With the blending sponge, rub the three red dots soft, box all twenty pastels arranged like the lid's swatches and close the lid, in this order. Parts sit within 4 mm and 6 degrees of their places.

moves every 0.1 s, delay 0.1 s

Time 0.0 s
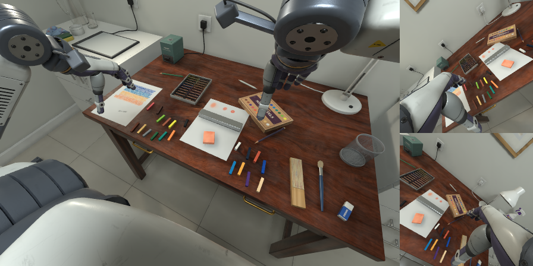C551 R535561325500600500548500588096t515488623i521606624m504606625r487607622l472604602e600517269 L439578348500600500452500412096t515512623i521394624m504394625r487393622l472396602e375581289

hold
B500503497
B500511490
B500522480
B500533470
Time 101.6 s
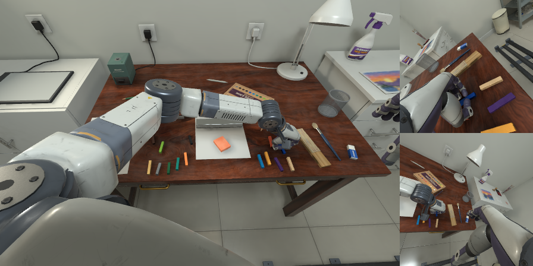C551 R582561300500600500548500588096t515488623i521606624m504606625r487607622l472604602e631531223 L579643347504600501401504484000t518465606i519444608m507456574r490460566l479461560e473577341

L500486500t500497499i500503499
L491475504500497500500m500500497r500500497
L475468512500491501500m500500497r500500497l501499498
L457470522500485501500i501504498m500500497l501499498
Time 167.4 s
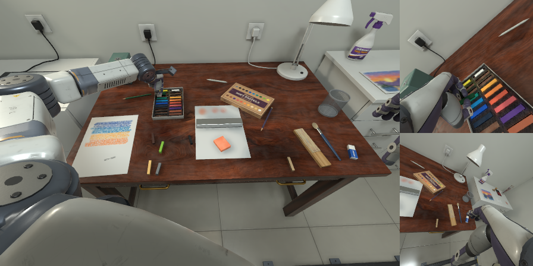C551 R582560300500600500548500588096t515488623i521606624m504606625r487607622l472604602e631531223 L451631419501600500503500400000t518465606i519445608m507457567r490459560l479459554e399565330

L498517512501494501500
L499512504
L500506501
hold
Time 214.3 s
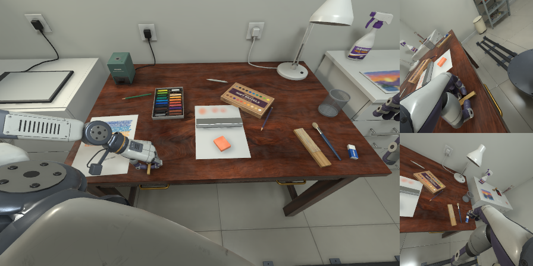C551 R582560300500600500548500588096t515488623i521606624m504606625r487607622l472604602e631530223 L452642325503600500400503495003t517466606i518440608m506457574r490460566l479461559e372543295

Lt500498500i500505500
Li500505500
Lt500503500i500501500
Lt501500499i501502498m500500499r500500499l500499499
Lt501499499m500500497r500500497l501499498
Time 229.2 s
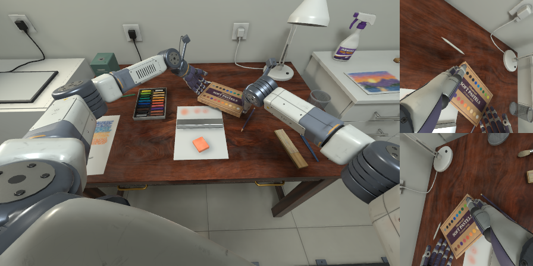C551 R532613398438535570566571524031t556604574i526643596m504655599r482647594l459625581e582572285 L510613411592535481512429430030t555396574i527357596m503346601r481355597l459377586e416575338

R462492483501481503500m499493508r500496505 L465492463498484498500m501504505r501505505
R461493483501481503500m499492509r500495506 L465494462499484498500r501505506l501500500
R460493483501480503500m499491509r500495507 L466494462499484497500
R459493483501480502500m499491509r500494507l501499502 L467494463499484497500l501500499
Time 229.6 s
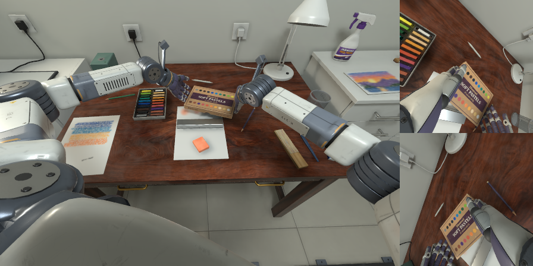C551 R517610390421534551558571540031t556604574i526643596m504655600r482647595l459625582e583571285 L492609396593535506531430436029t555396574i527357596m504347603r482356598l460379588e390564322

R459493484501481503500m499491509r500493508l501498503 L470494466499485497500r500503504l501500498
R461494486501483503500r500496505l501498503 L473495469500486497500m500503503r500503503l501500498
R467495489500486503500m499491509r500494506l501497504 L480495475500489496500r500503503l500499497
R476497492500490503500m499491510e492500503 L489497484499493496500r500503503l500498496
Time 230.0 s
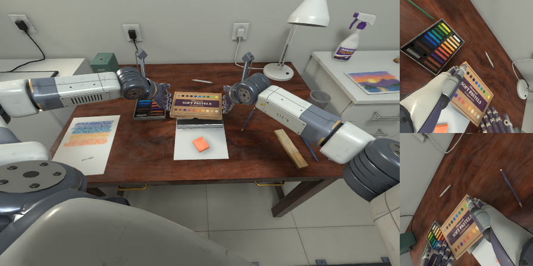C551 R505608384413535534548571551030t556604574i526643596m504654601r482646596l460624584e581571286 L480608386590535525543430443030t555396574i527357596m505347602r482356598l461378587e382557313

R485498495500494503500r500493507e496499502 L498498492l500498495
R490499497r500495505e498502500 L503499497500500497500l499497495
Rm499493507e498503500 Ll499498494
Rl500499501 Lm500506506r500505506l499500498
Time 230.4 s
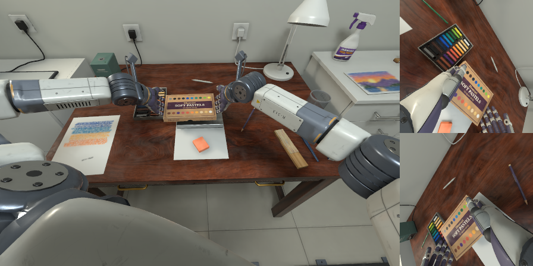C551 R500607382410535528545571555029t556604574i526643596m504652604r482644599l461622586e579570287 L475607381588535531547429447031t555396574i527357596m505345600r482354596l460375582e379553309

Rm500494506r500497504 Lm500506507l500501502
Rm500495505 Lm499507508r500506507l500502504
R493499498r500497503
R493499498500498503500r500497503 Ll500501503 B501500501
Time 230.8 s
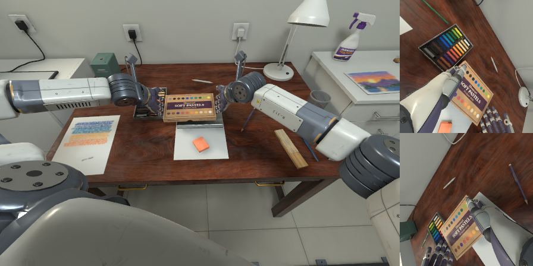C551 R500607382410535528544571555029t556604574i526643596m504652604r482644599l460622586e579570287 L475607381588535531547429447031t555396574i527357596m504345600r482353595l460376582e379553309

Rm499495505r500497503l500499500 Lm500508508r500506507 B501499502
Lm500508509 B501498503
Rm499495505 Ll501502502 B501498505
Rl500500501 Lr501507507l501503503 B502497506
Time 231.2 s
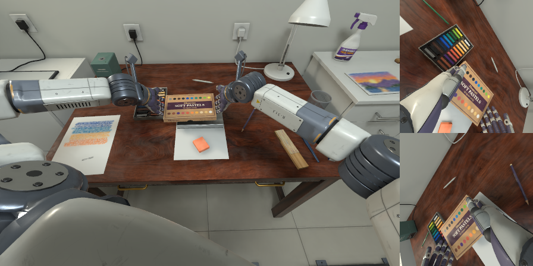C551 R500607382410535527544571555030t556604574i526643596m504653602r482645597l460622585e579570287 L475607381588535531547429447030t555396574i527357596m504346601r482354597l460376585e379553309

Rl500501500 Lm500508508 B502496507
Rm500495506r501496504l500499501 Ll501500500 B503495508
Rl500498502 Lm500507507l500499499 B503495509
Rr501495505 Lr500505505 B503494510
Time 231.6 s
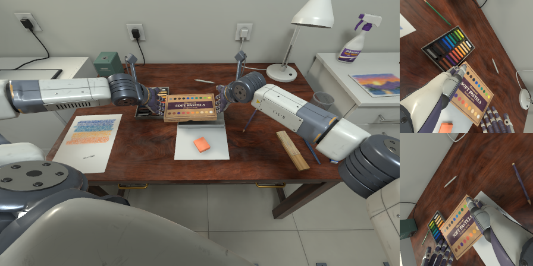C551 R500607382410535527544571555030t556604574i526643596m504654601r482646596l460624584e579570287 L475607381588535531547429447029t555396574i527357596m504347603r482356598l461378586e379553309

Rl500498503 B503494512
Rm500494506r501495506 Lr500505505 B504493513
Lr500504505 B504492513
Rm500495505 B504492514
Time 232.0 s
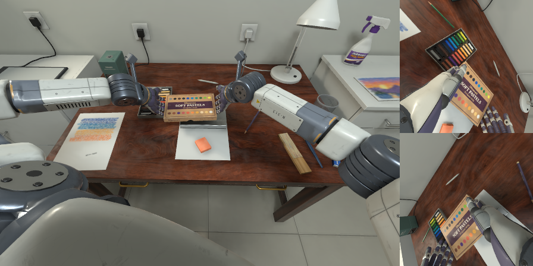C551 R500607382410535527544571555030t556604574i526643596m504654602r482645597l460623585e579570287 L475607381588535532547429447030t555396574i527357596m504347602r482356598l460377585e379553309

Rm500494506l501498502 B504492515
Lm500507507r500504504 B504491515
Lr500505505 B504491515
Rr501495505 B505490516
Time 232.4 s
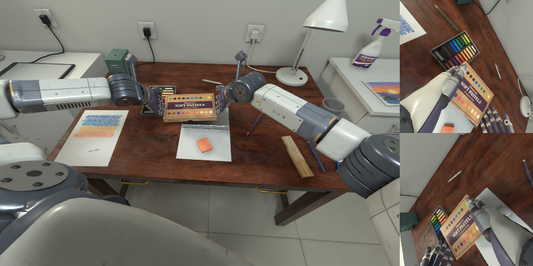C551 R500607382410535527544571555030t556604574i526643596m505653602r482645597l460623585e579570287 L475607381588535532547429447030t555396574i527357596m505346602r482355597l460377585e379553309

B505490517
B504490517
Rm500495505r500495505 B504490517
Rl500499501 B504490517
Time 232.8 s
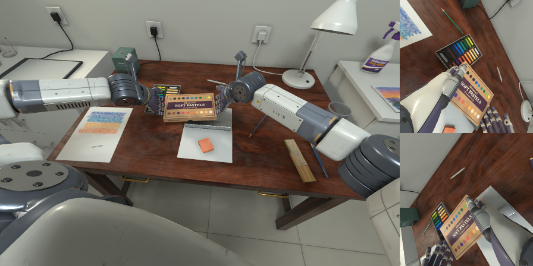C551 R500607382410535527544571555030t556604574i526643596m505653602r483645597l461623585e579570287 L475607381588535532547429447030t555396574i527357596m505346601r482355597l460377585e378553309

Rm499495505 Lm499507508l499500500 B504489517
Rm499495506 B504490516
B504490516
Rr500495506 B503490515
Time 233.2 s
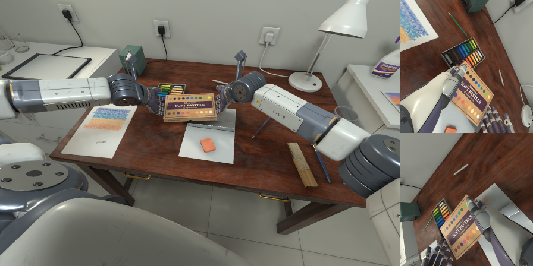C551 R500607382410535527544571555030t556604574i526643596m504653602r482645597l460623585e579570287 L475607381588535532547429447030t555396574i527357596m504346601r482355597l460377585e379553309

Rm500495505 B503490515
Rl499498502 Ll501500500 B503491515
B503491514
Lm500507508 B502492513
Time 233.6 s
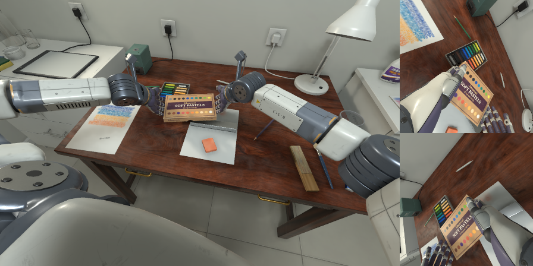C551 R500607382410535527544571555030t556604574i526643596m504653602r482645597l460623585e579570287 L475607381588535532547429447030t555396574i527357596m504346601r482355597l460377585e378553309

B502492512
Rr501495505 Lm500507507r501506506 B502493511
Rl500499501 B502493510
B502494509
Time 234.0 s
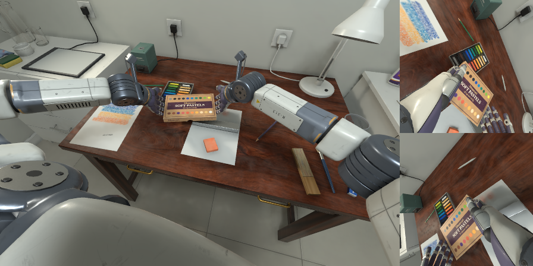C551 R500607382410535527544571555030t556604574i526643596m504653602r482645598l460622585e579570287 L475607381588535532547430447030t555396574i527357596m504346602r482355597l460377585e379553309

Rm500496505 Lm500508508 B501495508
Rl501499502 B501496507
B501496506
B500497505
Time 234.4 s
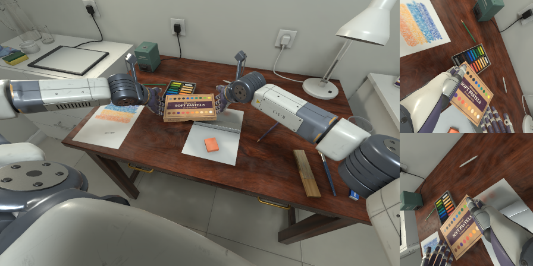C551 R500607382410535527544571555030t556604574i526643596m504654602r482645597l460623585e579570287 L475607382588535532547430447030t555396574i527357596m505347602r483355597l460377585e379553309

Rm500496504 Lr500505506 B500498503
Rl500498502
B501499501
Rm500495505 B500499502
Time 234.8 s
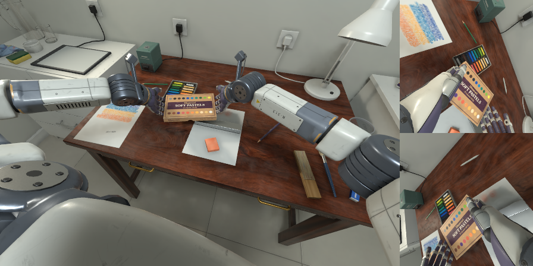C551 R500607382410535527544571555030t556604574i526643596m504654602r482645597l460623585e579570287 L475607381588535532547429447030t555396574i527357596m505347602r483355598l460377585e379553309

Rl500499501 Lm499508508r499505505 B500497504
B501496506
B502494509
Rr501494506l500498502 B502493511
